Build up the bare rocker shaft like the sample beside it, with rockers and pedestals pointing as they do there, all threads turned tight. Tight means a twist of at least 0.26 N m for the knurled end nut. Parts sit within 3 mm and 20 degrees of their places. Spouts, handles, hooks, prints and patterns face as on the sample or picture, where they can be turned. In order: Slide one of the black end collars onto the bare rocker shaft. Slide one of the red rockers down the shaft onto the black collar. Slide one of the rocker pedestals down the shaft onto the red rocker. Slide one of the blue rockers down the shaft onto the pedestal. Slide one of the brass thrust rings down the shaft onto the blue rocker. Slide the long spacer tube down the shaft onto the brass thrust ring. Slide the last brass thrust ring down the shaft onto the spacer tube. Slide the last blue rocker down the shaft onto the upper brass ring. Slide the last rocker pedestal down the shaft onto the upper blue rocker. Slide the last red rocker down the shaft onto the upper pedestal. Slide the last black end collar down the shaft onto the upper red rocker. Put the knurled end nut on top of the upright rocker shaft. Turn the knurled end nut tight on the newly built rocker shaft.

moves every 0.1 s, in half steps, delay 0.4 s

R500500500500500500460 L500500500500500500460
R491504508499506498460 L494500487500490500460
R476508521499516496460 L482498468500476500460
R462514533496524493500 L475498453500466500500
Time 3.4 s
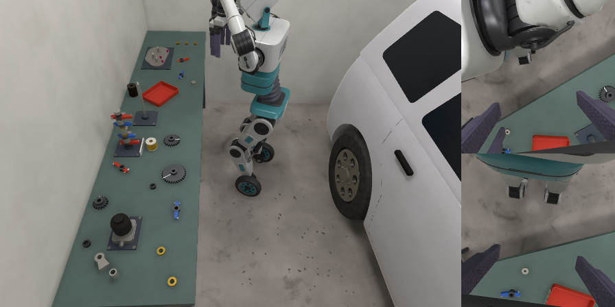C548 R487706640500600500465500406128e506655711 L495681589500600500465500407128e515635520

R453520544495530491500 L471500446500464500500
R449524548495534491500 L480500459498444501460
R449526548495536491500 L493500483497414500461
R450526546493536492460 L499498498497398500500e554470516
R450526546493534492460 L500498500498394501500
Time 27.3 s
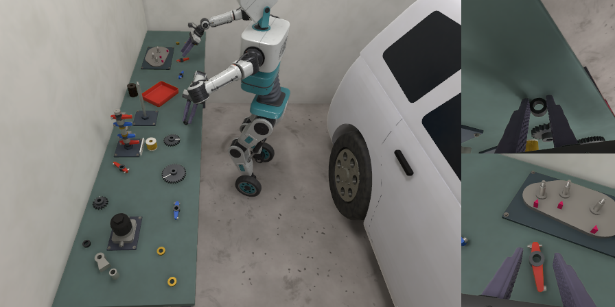C548 R420767735438577483474500597052e534698754 L444780561472579445589500454028e467702528

L488446505513480494500
L484450506516474494500
L483458505519470494500
L480464504519470494500
L478468506519470497500
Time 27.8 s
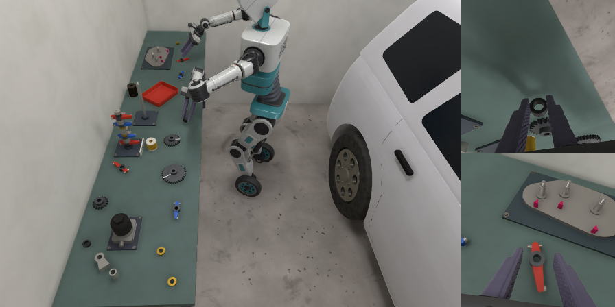C548 R420767735438577483474500597052e534698754 L443772562478583448592500462028e469698525

L480470507519470497500
L480472507520470498500
L480474507520470501500
L478474506520470501500
L477472507521470503500
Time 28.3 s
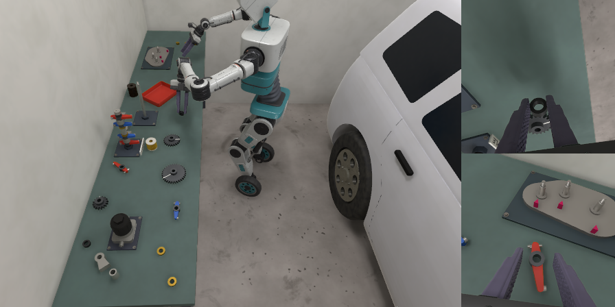C548 R420767735438577483474500597052e534698754 L437762564496592460600500490028e471694522

L475472508520470504500
L475472508518470505500
L475472508519470507500
L475472508519470507500
L474472507519470507500
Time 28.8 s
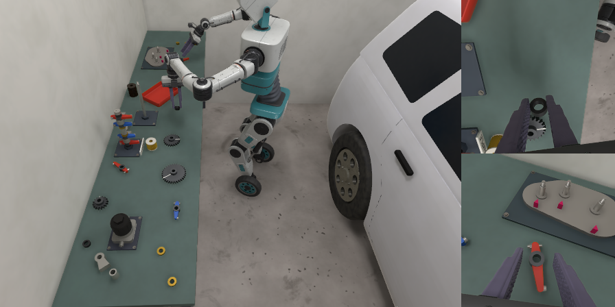C548 R420767735438577483474500597052e534698754 L431754566504598479598500520028e473692519

L473472508518470508500
L471472507518470511500
L471470507518470511500
L473470505516470512500
L471472507515470514500
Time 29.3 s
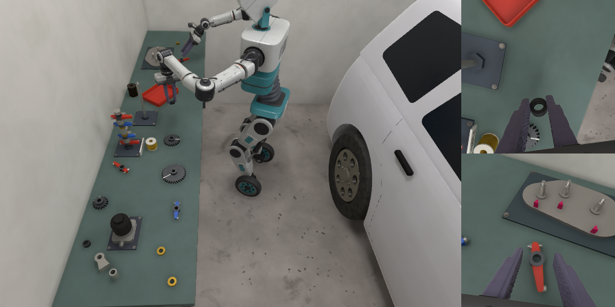C548 R420767735438577483474500597052e534698754 L424746568501600498588500547028e476690516

L471472507515470514500
L470470505516470515500
L467468505515470517500
L469470504512470516500
L469470504510470518500
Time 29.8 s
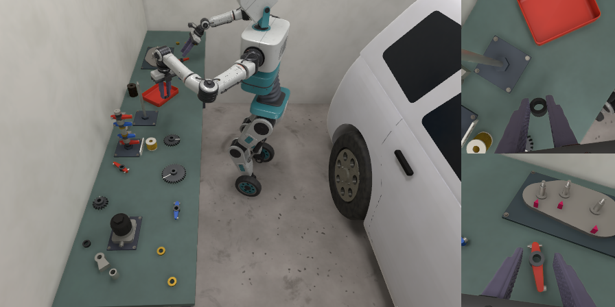C548 R420767735438577483474500597052e534698754 L416738570487598512571500571028e480689513

L467470505510470518500
L469470504510470518500
L467472502509470519500
L467470502507468520500
L467470502506470519500e497492503
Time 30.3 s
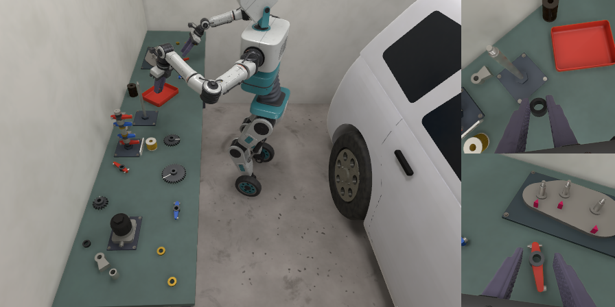C548 R420767735438577483474500597052e534698754 L407730571467593517547500588028e483689511

L469470501504470520500e495490507
L469470501503470521500
L469470501503470521500
L469472501502470520500
L469474498499470520500
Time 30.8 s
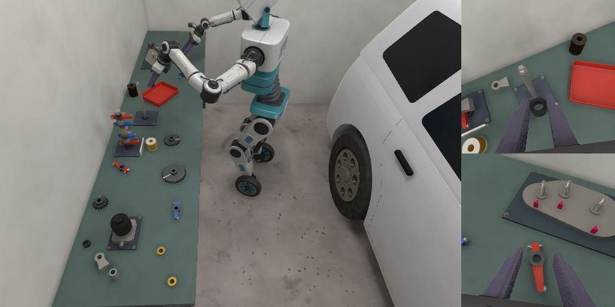C548 R420767735438577483474500597052e534698754 L398722571446584510519500598028e483687511

L469476498499470520500
L470480499499470520500
L472486498496470520500
L477498499496476517500
L483508499498482513500
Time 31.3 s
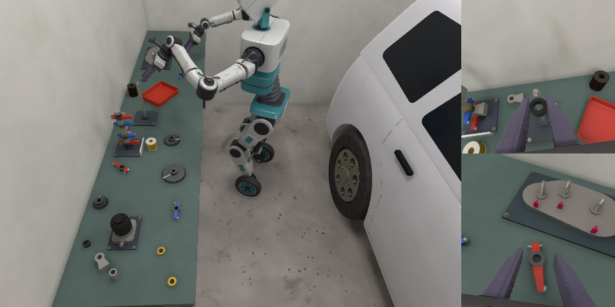C548 R420767735438577483474500597052e534698754 L389714571430571493490500599028e476687516

L493510498498490507500
hold
L500500500
hold
L499500498
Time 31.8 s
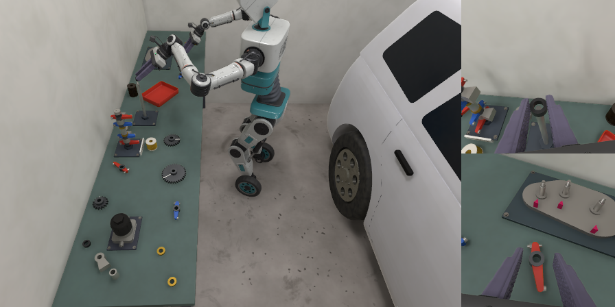C548 R420767735438577483474500597052e534698754 L384714571425561476470500595028e470688522

L493510495
L489524494
L492534494
L497534497
L500522500
